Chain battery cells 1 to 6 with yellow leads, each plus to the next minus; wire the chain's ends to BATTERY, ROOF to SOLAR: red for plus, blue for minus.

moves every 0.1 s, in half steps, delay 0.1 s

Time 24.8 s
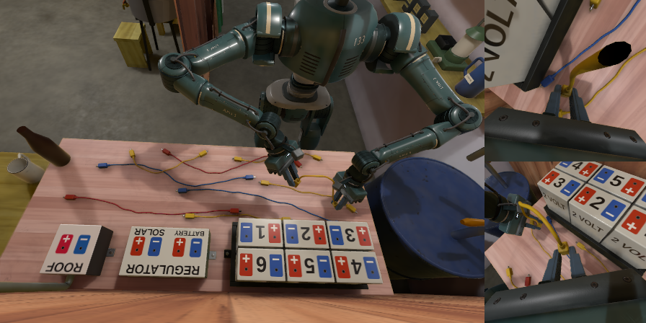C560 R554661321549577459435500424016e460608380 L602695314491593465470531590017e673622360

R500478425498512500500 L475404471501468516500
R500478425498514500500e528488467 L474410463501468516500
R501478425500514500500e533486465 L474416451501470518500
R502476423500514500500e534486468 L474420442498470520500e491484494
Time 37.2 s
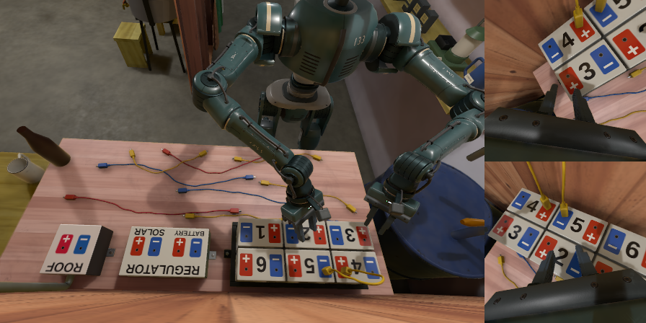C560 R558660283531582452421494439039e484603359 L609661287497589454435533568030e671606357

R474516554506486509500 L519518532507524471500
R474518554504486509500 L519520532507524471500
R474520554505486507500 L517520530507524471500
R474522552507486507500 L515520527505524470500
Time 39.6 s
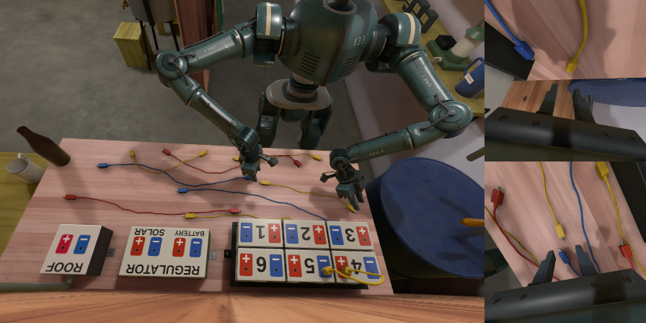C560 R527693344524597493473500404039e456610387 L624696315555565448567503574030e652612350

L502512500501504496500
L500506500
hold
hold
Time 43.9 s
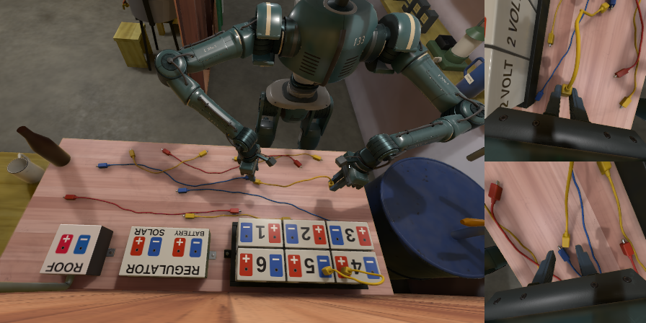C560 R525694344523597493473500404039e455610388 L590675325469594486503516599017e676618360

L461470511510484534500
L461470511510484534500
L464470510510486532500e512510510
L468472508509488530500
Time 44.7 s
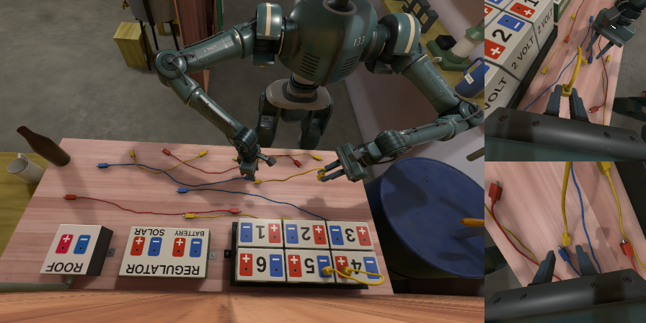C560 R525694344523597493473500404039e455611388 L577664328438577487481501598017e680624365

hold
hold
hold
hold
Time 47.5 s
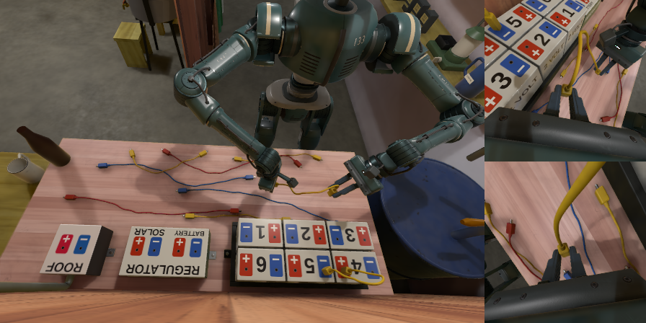C560 R544690333526596508465517408018e470611369 L584661311441577475462501592017e680622364

R574436452484516487500 L531484420500472500500
R574438450482516487500 L529484420500472500500
R574442450482516485500 L529486420500472500500
R576442449482516485500e535482476 L530488422498474500500
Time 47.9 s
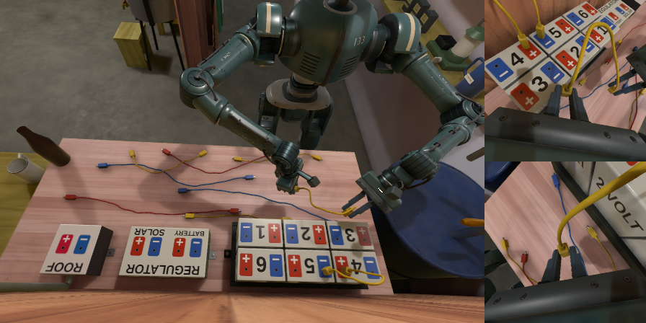C560 R560676323536593493456510411018e476607365 L591658294448577464444501583017e677620362

R578444449484516485500e546478472 L531490420498474500500
R578446449484516487500 L531492420500472500500e475486483
R578450449484516487500 L529496420500472500500
R579452447482516485500 L529496420498472500500
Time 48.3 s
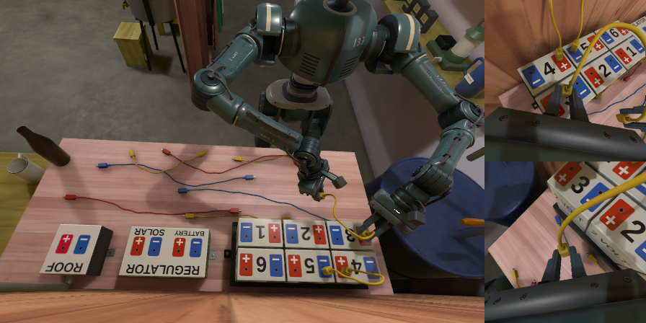C560 R577664312543587477446505416018e485603359 L597656277456577454429501570017e672618359

R579462447484516485500 L528506422498474500500
R576468449484514487500 L527512428500476500500
R562482459488512490500 L523518443500480500500
R546494470491508492500 L516520458498484500500
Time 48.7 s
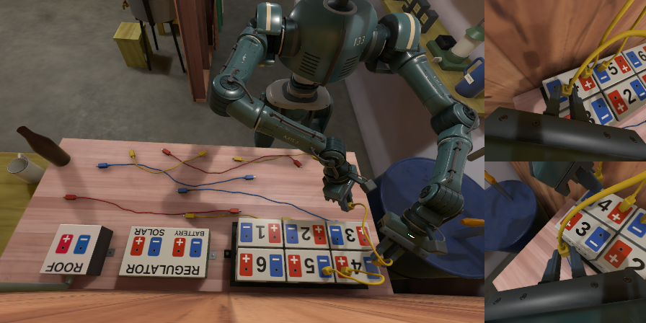C560 R593657301548579463437502422018e497601354 L604658261465577447417501556017e664617354

R525500484495504495500 L508516477498490500500
R511504494496502499500 L504512491
hold
R500502500
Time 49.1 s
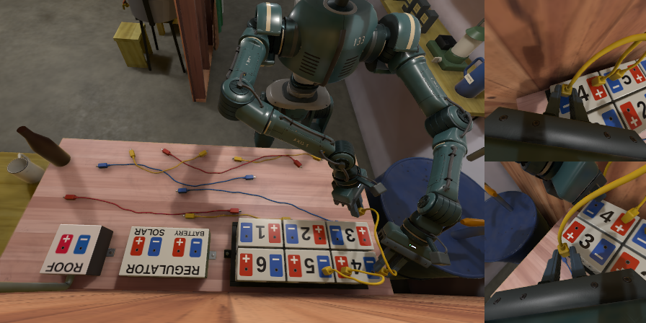C560 R598657298549577459435501424018e503603352 L605661257468577444414502551017e659618353

hold
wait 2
L500508500502500500500
L498516500502500498500
L498520500
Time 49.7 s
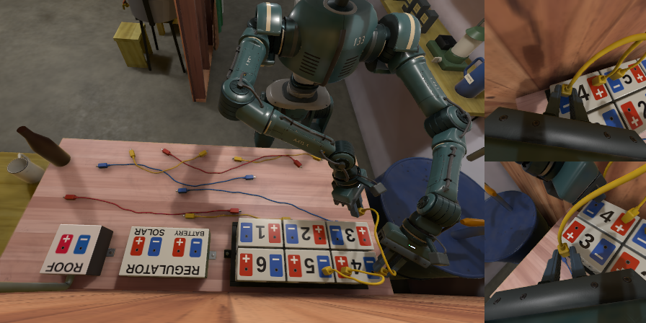C560 R598657298549577459435501424018e503603352 L605662257468577445414501551017e659619353

L500520500
L502518502
L503520507
L503538505
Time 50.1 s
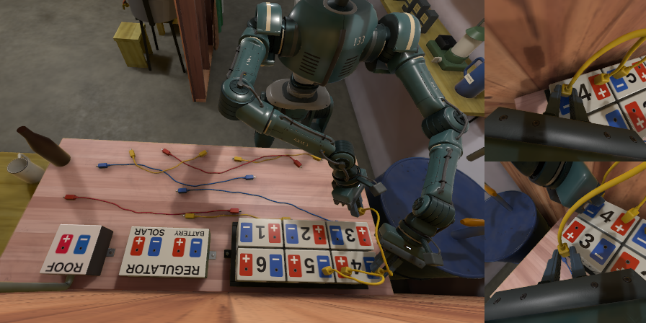C560 R598657298549577459435501424018e503603352 L605664257468576444414502551017e658620353

L502554502e493516503
L502558502
L502558500
L500538500
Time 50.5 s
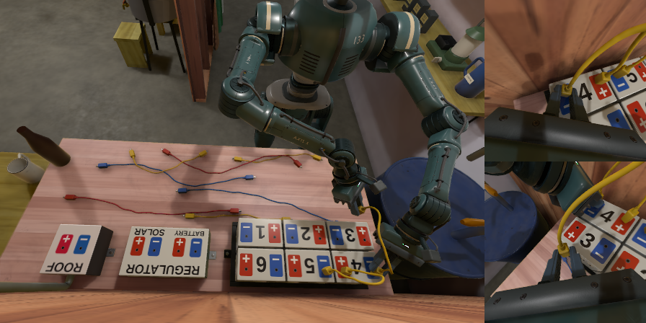C560 R598657299549577458435500424018e503603352 L605665257467574441414502551017e659621354

L500512498
R501502494 L500504498
hold
hold
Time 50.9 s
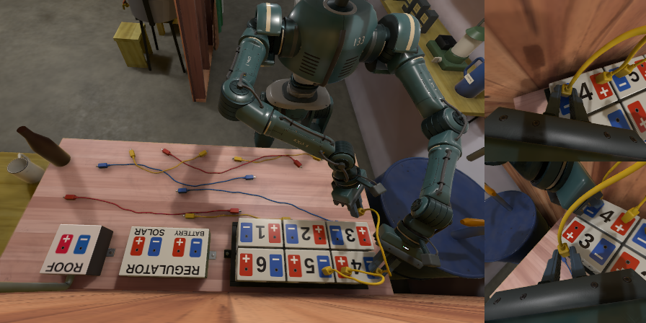C560 R598657298549577459435501424018e503603352 L605666257469577445414502551017e658620353

hold
L502518502493500505500
L503534505491500506500
L502546502505498497500
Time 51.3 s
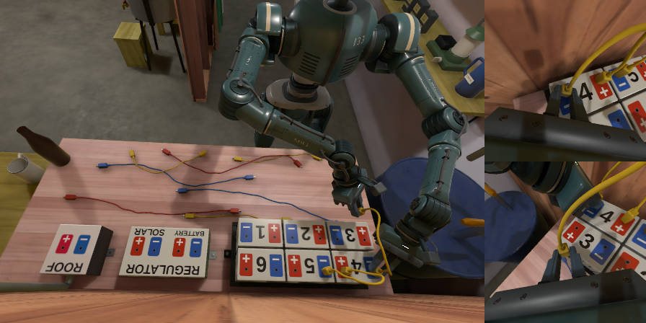C560 R598657298549577459435501424018e503603352 L605666257467574441414502551017e659621354

L500556500523500486500
L500562500518500489500
L502560502506500499500
L502534502502500498500
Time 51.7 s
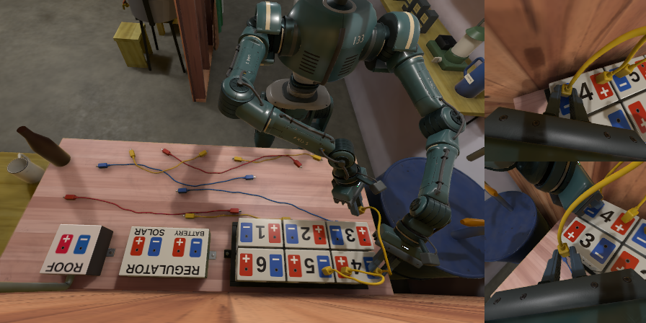C560 R598657299549577458435500424018e503603352 L605666257468576443414502551017e657621353

L500508500e500490498
L500502500
L500500500504500499500
hold
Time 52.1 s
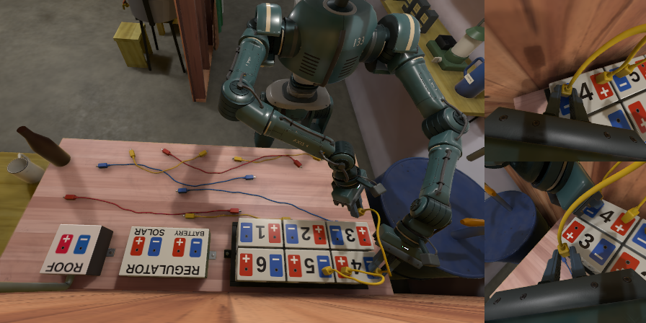C560 R598657298549577459435501424018e503603352 L605666257469577444414502551017e659620353

hold
L500500500500500500514
hold
hold
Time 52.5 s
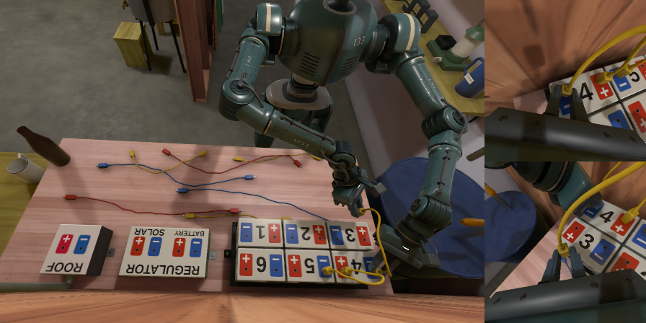C560 R598657298549577459435501424018e503603352 L605666257469577445414501551022e658620353

hold
hold
L501494504
L503486507
L510476512
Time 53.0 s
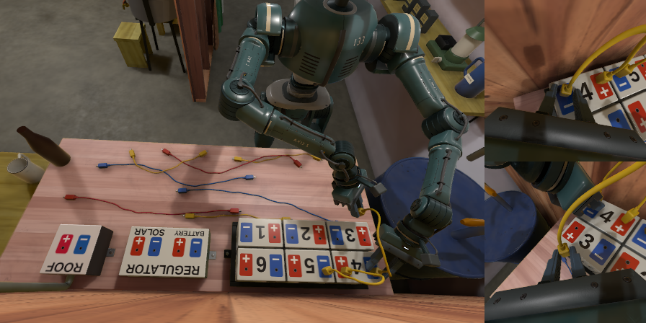C560 R598657298549577459435501424018e503603352 L605666257469577445414501551031e659620353

L514466515
R501500496500502500500 L521462516
R503500492500506500500 L523464516
R507498483500510500500 L530472516
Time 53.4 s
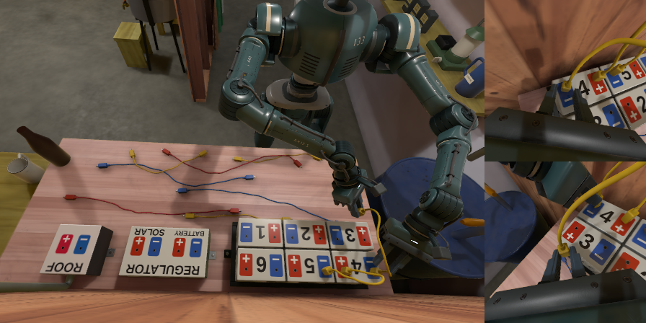C560 R598657298549577459435501424018e503603352 L608659260469577444414502551031e664617355

R511496472498516500500e527490495 L532476512
R515496460498522500500 L537480509
R519498453498526500500 L539484507
R519504451498528498500 L542488506
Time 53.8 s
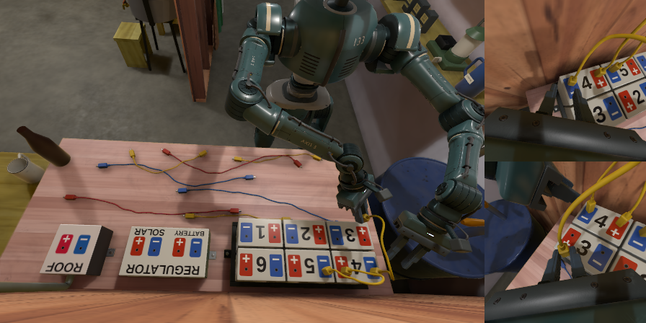C560 R601656292544576453427501432018e509602351 L615654263469577444414502551031e671615357

R518508455498528498500 L542492504
R515512464498522500500 L538494503
R509516473500516500500 L534496502e519490509
R505514485500508500500 L526496501e513492506
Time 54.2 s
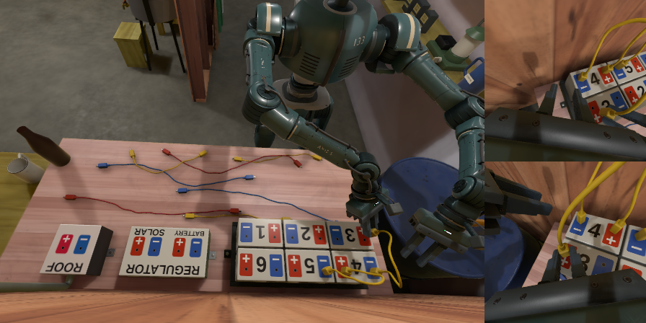C560 R605658283535576445415501447018e520604350 L623652264469577444414501551031e676615360

R501510494500504500500 L516496501
L508502501
hold
L500500500
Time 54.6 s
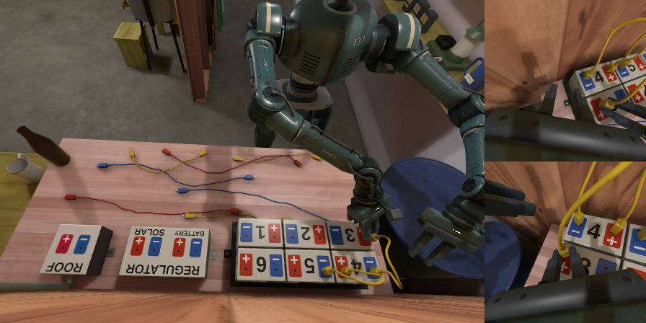C560 R605660281532576443413501451018e523605350 L627651264469577445414501551031e678614361

hold
hold
R500504500492500497500
R500510500487500494500
R500512502
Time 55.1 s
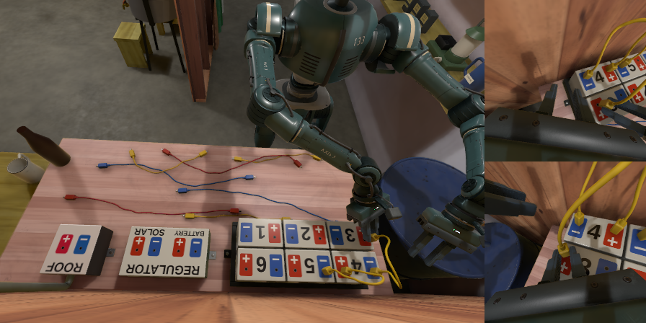C560 R605661281534573441413501451018e522605350 L628651264469577445414501551031e678614361

R500512502
R500514500
R500518500e500502502
R498516502
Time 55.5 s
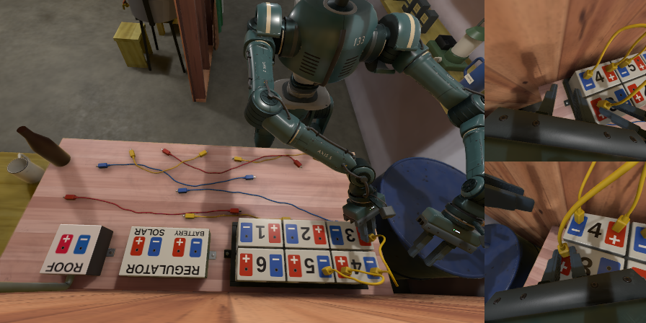C560 R605664281535572439413501451018e521608350 L627651264469577445414501551031e678614361

R495520505
R495536503496500499500
R497550504494500497500
R498554502506500503500
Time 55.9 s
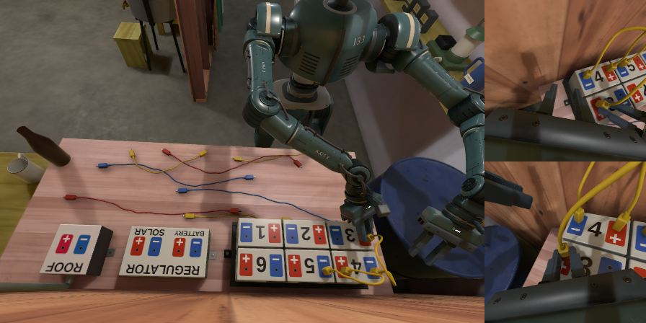C560 R605665281536567435413500451017e520608350 L627650265469577444414502551031e678614361

R500554498521500510500 L501506494502500500500
R500532498519500509500 L503508492
R500506498507500505500e508490499
R502502500
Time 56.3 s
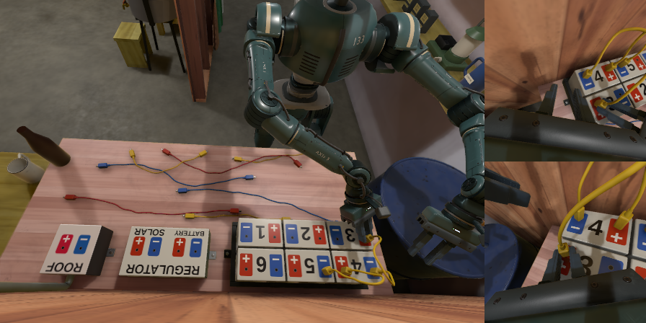C560 R605666281535571439413501451017e521609350 L627651265469577445414501551031e678614361

R502500500
hold
hold
R500500500500500500514
hold
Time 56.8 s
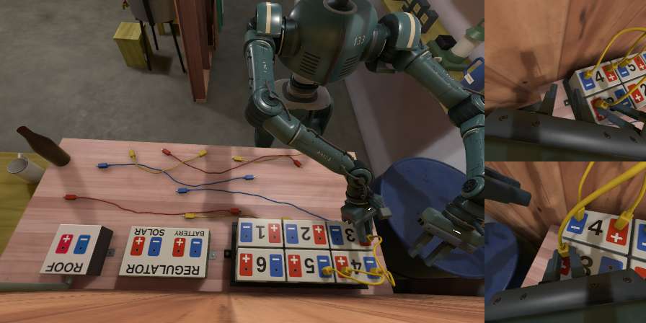C560 R605666281534571439413500451017e521608350 L627651264469577445414501551031e678614361

hold
hold
L500500502
R498494502 L501496508
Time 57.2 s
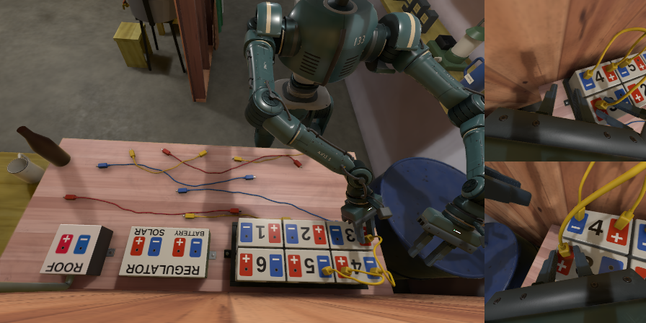C560 R605666281535571439413500451031e521608350 L628651264469577445414501551031e678614361

R497486508 L501490516
R493474515 L501478531
R492464519 L498470544
R494458521 L500462557
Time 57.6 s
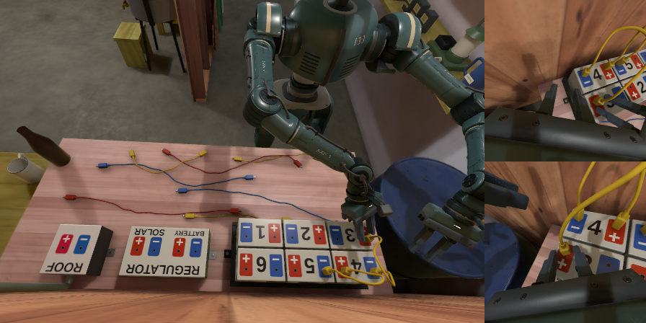C560 R604663283535571439413500451031e519606350 L628649268469577445414501551031e681613363

R496456522e486468501 L501458563
R503460519e491470502 L501458561
R508468514e500476502 L500464555
R510478510 L499474540
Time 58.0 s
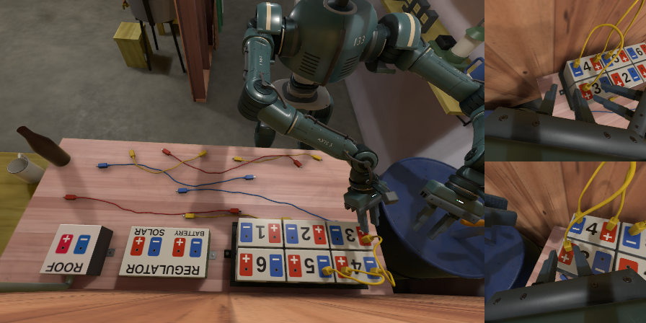C560 R603654287534571439413500451031e516600350 L628640280469577444414501550031e689610370

R509486506 L499482526
L500492512
hold
hold
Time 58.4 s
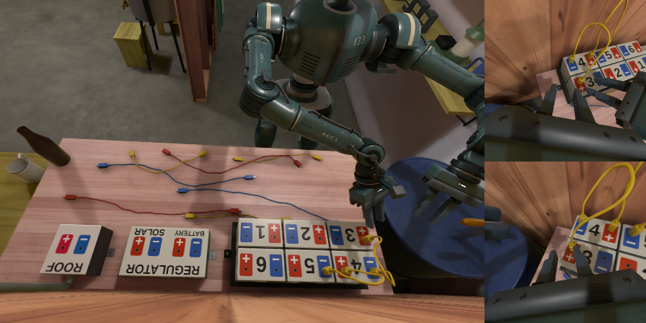C560 R605651289534571439413500451031e517598350 L627636287469577444414501550031e692609373

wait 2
B500498500
B500494500
B500487500
B499480500
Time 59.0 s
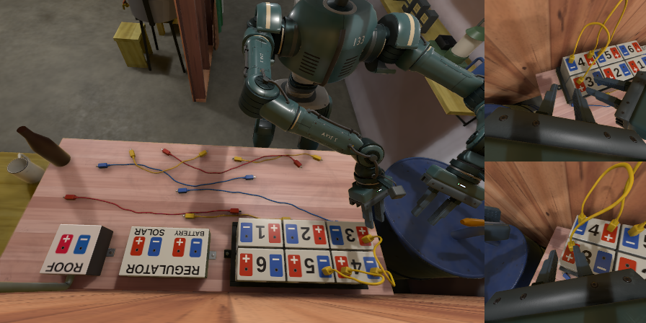C560 R604651288534571439413500451031e516598350 L627636287468577445414501551031e691609373

B499474500
B500470500
B500467500
B500466500
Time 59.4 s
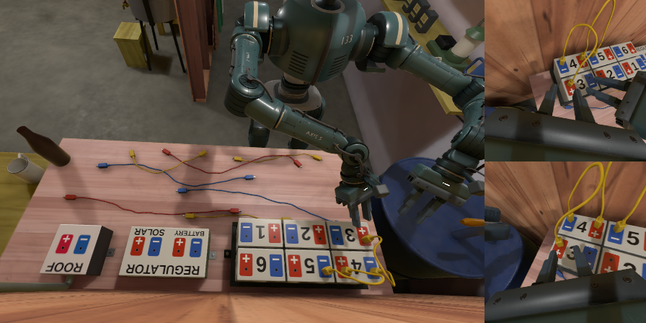C560 R594651289534571439413500451031e506598351 L616636287468577445414501551031e681609373

B499465500
B499466500
B499469500
B500474499
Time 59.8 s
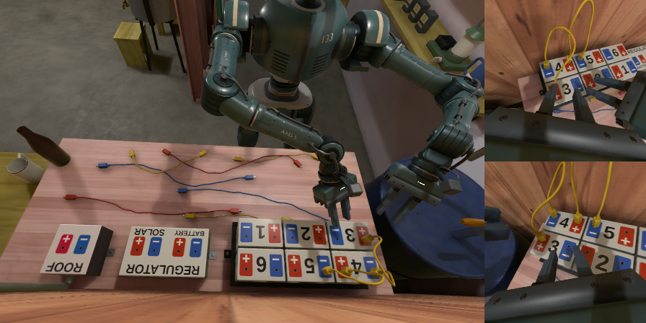C560 R579651289534571439413500451031e491598351 L601636288468577445414501551031e666609373

R502500500 B500479499
B500484500
B500490500
hold
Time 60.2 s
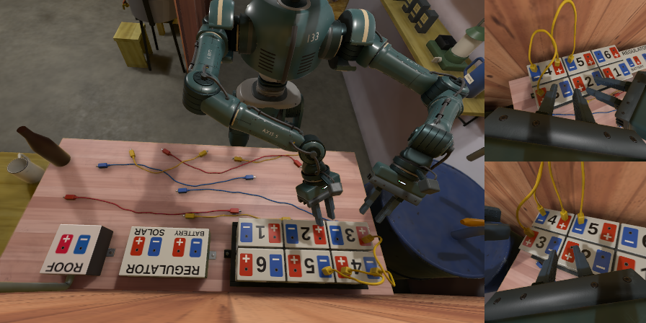C560 R569651289534571439413500451031e481598351 L591636288469577445414501551031e657609373

hold
hold
hold
hold
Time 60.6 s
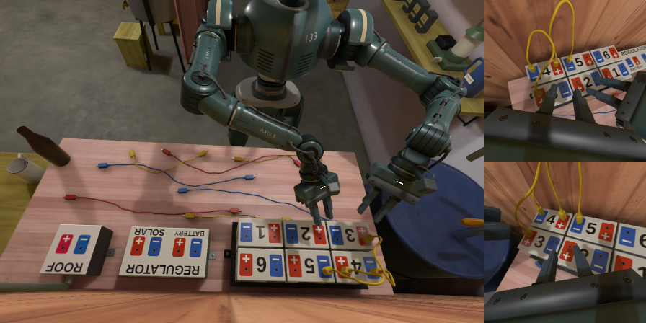C560 R569651289534571439413500451031e480598351 L591636288468577445414501551031e656609373

hold
hold
R492500501502498502507 L497504504500502498509
R481502503503496507500 L491510506
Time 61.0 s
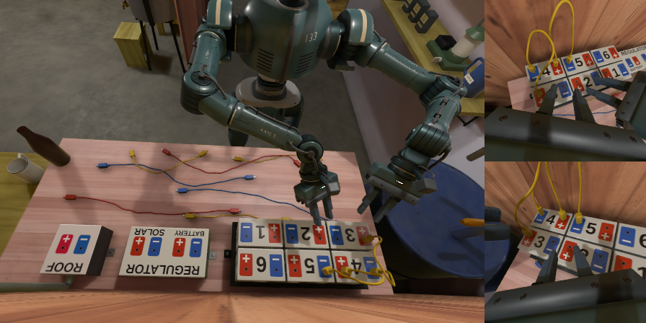C560 R568651290534572439413500451031e480598351 L591636288468577445414501551031e656609373

R464504506506492513500 L482522511499506496500
R452508509511488520500 L476530518499510492500
R437510511511486526500 L472538521500512490500
R429514511513484529500 L467542524498512489500
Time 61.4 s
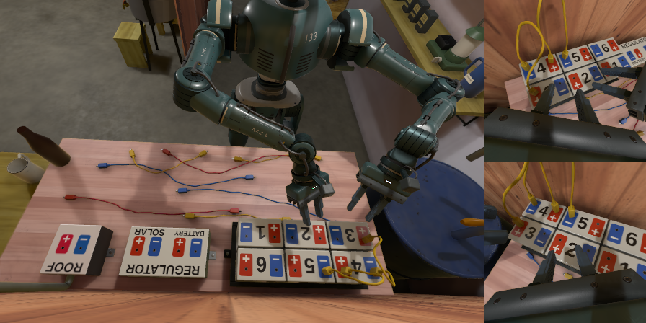C560 R560652291530578445417493445038e476596352 L587641291469578446417505555040e655610373

R425516511515484529500e468484508 L467546526498512487500
R426516513515484529500e474484507 L465544526498512487500
R426518513515482531500e479488506 L465544526500514488500
R426518513513482531500 L464544528500514490500
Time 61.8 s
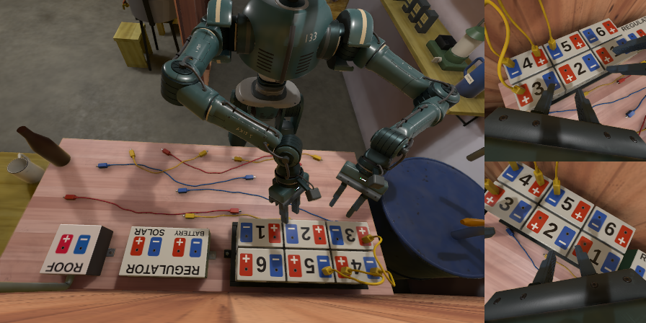C560 R544655293518588457427482434038e470593354 L579650296471580448423513563040e653613371

R427520511513484529500 L467544526500514488500
R426522513515484529500 L465544526498512487500
R427522511515482531500 L465546526498512487500
R429524511515482531500 L467546526500514490500
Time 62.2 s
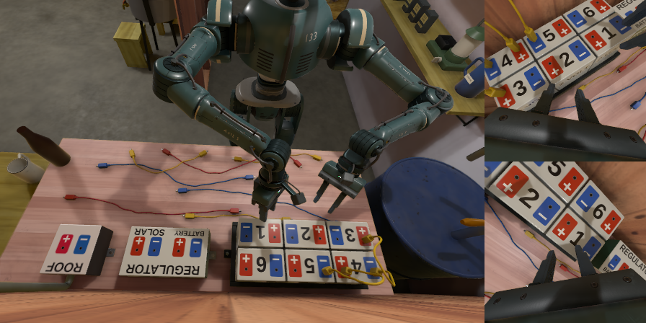C560 R528659296502594467441475423038e465592355 L572660302473583450431520570040e650615369

R429524511513482531500e491492504 L467544526500514488500
R428526513513484529500 L467544526498512487500
R428524513513484529500 L467546526498512487500
R429528511515482531500 L467546526500514490500e474512485
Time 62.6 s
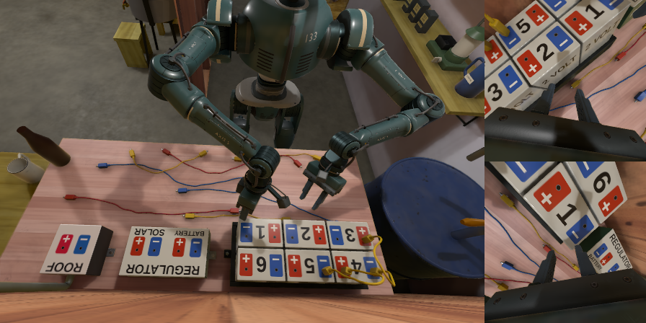C560 R513665298485596476458472414038e463592356 L564669307476585452440526576040e645619366

R431528510515482531500 L465546526500514488500
R431530512513482529500 L467544524498512487500
R431532512513482529500 L467546524498512487500
R433534512513482529500 L469546525500512488500
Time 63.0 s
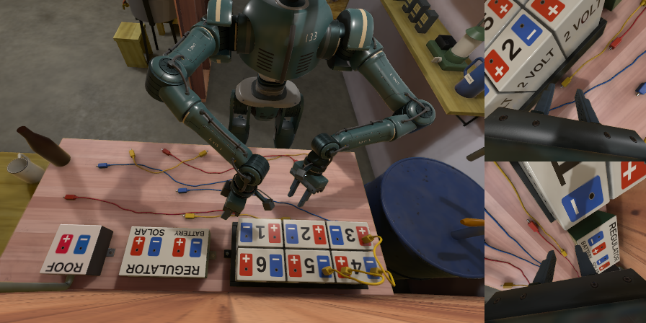C560 R498671301467593482477473406038e461593356 L557679313479586454450531581040e639622362

R435534512513482531500e505508497 L469546525500514490500
R433536512513482531500 L469548525500514490500
R435538511513482529500e496528497 L472544521498512489500
R437542511515482529500e490540500 L474540520498510489500
